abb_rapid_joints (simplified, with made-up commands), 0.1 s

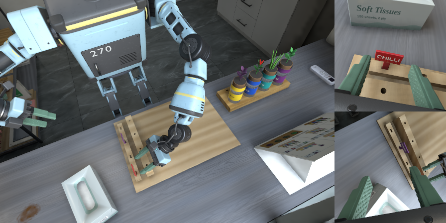R joints 47 75 -10 121 115 -89 54, 367 -313 284, 0 58 -81, 25 79 56, 56. L joints 107 7 -129 57 9 37 -105, 576 -72 87, -1 -83 -55, -100 1 0, 56. Torso joints 454. Base. Camera 905 -45 841, -55 18 -81, 40 91 -7
T_ROB_R: MoveAbsJ [46.6,75.1,-9.6,120.8,115.1,-89.2,54.4], v10, fine, tool0;
T_ROB_R: g_MoveTo 55.9;
T_ROB_L: MoveAbsJ [106.7,6.6,-128.9,57.4,8.8,36.8,-104.6], v10, fine, tool0;
T_ROB_L: g_MoveTo 56.2;
Set_torso [454.2];
Set_base [0.0,0.0,0.0];

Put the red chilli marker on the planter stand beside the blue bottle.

T_ROB_R: MoveAbsJ [46.5,75.1,-9.5,120.7,115.2,-89.1,54.4], v10, fine, tool0;
T_ROB_L: MoveAbsJ [105.9,5.7,-128.8,56.2,8.7,36.8,-104.6], v50, fine, tool0;
Set_base [0.0,-0.1,0.0];
